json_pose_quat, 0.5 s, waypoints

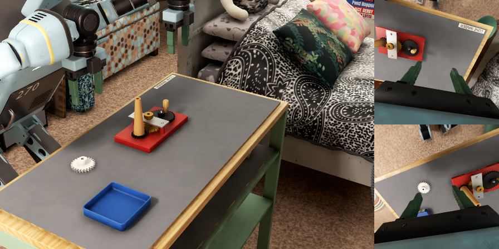R 424 -126 981, 0 0 -100, 13 99 0, 74. L 504 221 1022, 0 0 -100, 1 100 0, 71. Base. Camera 1229 -1043 1592, -41 76 -50, 87 49 2
{"right": {"position": [0.424, -0.126, 0.981], "rotation": [0.001, -0.063, -0.998, 0.000], "gripper": 0.074}, "left": {"position": [0.504, 0.221, 1.022], "rotation": [0.001, -0.004, -1.000, 0.000], "gripper": 0.071}, "base": [0.000, 0.000, 0.000]}

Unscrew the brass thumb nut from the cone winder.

{"right": {"position": [0.503, -0.007, 0.995], "rotation": [-0.001, -0.271, -0.963, 0.000], "gripper": 0.037}, "left": {"position": [0.565, 0.248, 0.960], "rotation": [0.002, -0.010, -1.000, 0.000], "gripper": 0.051}}
